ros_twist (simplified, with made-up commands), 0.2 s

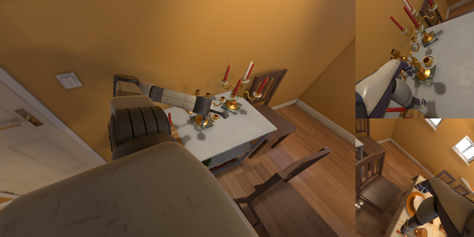R 486 -364 1316, 2 1 -100, 100 4 2, 96, tips 15 -12 123, 21 106 124, 4 106 125, -13 107 122, -28 104 102. L 417 445 1035, 1 4 -100, -75 -66 -4, 72, tips 15 -3 124, 24 -90 125, 6 -90 125, -10 -40 66, -21 -39 59. Base. Head 66 50. Camera 80 70 1600, 26 59 -77, 92 -40 0

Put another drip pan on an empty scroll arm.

right_twist: {linear: {x: 0.000, y: 0.000, z: 0.000}, angular: {x: 0.00, y: 0.00, z: 0.00}}
right_gripper: {position: 0.096}
right_thumb: {thumb_x: 0.000, thumb_y: 0.000, thumb_z: 0.000}
right_index: {index_x: 0.000, index_y: 0.000, index_z: 0.000}
right_middle: {middle_x: 0.000, middle_y: 0.000, middle_z: 0.000}
right_ring: {ring_x: 0.000, ring_y: 0.000, ring_z: 0.000}
right_little: {little_x: 0.000, little_y: 0.000, little_z: 0.000}
left_twist: {linear: {x: -0.204, y: -0.028, z: -0.080}, angular: {x: -0.01, y: -0.01, z: 0.69}}
left_gripper: {position: 0.072}
left_thumb: {thumb_x: 0.000, thumb_y: 0.000, thumb_z: 0.000}
left_index: {index_x: 0.000, index_y: 0.000, index_z: 0.000}
left_middle: {middle_x: 0.000, middle_y: 0.000, middle_z: 0.000}
left_ring: {ring_x: 0.000, ring_y: 0.000, ring_z: 0.000}
left_little: {little_x: 0.000, little_y: 0.000, little_z: 0.000}
cmd_vel: {linear: {x: 0.000, y: 0.000}, angular: {z: 0.00}}
head: {pan: 0.00, tilt: 0.00}
